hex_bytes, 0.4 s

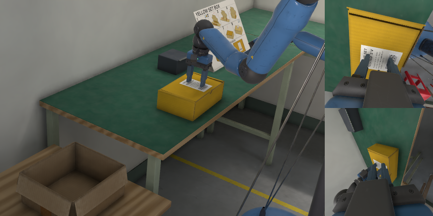R 372 694 1812, -74 65 18, 57 75 -35, 15. L 197 773 1760, -3 100 2, 85 3 -52, 52. Base. Camera 870, 4 46 89, 100 -8 0

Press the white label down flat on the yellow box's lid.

800800800800800800D668008DA806800800800720800800800
